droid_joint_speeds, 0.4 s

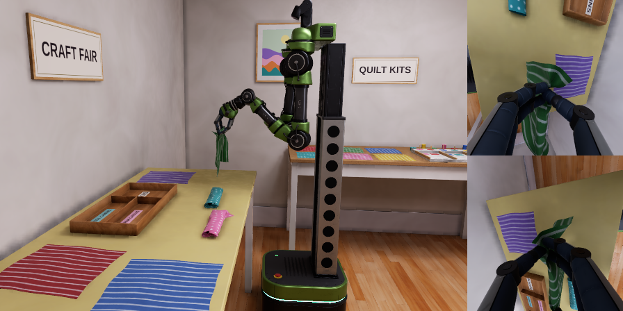R joints -36 0 133 -34 -79 -150, 482 -39 1078, 37 1 -93, -93 6 -37, 0, tips 0 -6 147, 12 5 148, -12 7 148. L joints -18 -8 141 -15 -72 -169, 481 139 1078, 38 0 -93, 93 -4 38, 0, tips 0 4 145, 12 -5 146, -12 -6 146. Torso joints 689. Base. Camera 250 2167 1326, 8 -98 -18, -100 -8 1

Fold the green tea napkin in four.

[0.17, 0.11, -0.28, 0.11, 0.24, -0.05, 1.00, 0.000, 0.000, 0.000, 0.000, 0.000, 0.000, 0.000, 0.000, 0.000, 0.07, 0.24, -0.26, -0.01, 0.01, 0.04, 1.00, 0.000, 0.000, 0.000, 0.000, 0.000, 0.000, 0.000, 0.000, 0.000, 0.000, 0.000, 0.000, 0.000]
